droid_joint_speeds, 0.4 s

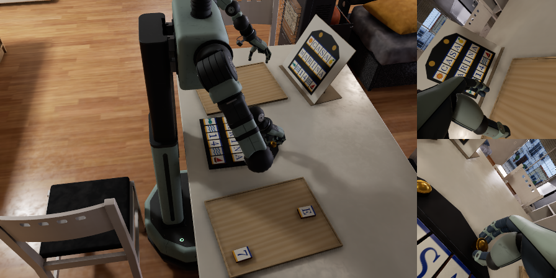R joints 28 35 79 115 -62 72 -143, 333 -89 37, 0 0 -100, 100 2 0, 21, tips 12 23 104, 20 56 105, 5 57 105, -8 36 46. L joints 51 93 88 119 14 16 -96, 367 367 126, -1 -1 -100, -96 27 0, 67, tips 12 1 105, 20 -79 106, 5 -79 106, -8 -34 55. Torso joints 823. Base. Camera -74 -1090 1170, 9 68 -73, 99 -13 0

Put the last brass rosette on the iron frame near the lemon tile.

[-0.05, -0.01, 0.08, -0.05, 0.13, -0.04, 0.08, 0.92, 0.000, 0.000, 0.000, 0.000, 0.000, 0.000, 0.000, 0.000, 0.000, 0.000, 0.000, 0.000, 0.00, 0.00, 0.00, 0.00, 0.00, 0.00, 0.00, 0.16, 0.000, 0.000, 0.000, 0.000, 0.000, 0.000, 0.000, 0.000, 0.000, 0.000, 0.000, 0.000, 0.000, 0.000, 0.000, 0.000]
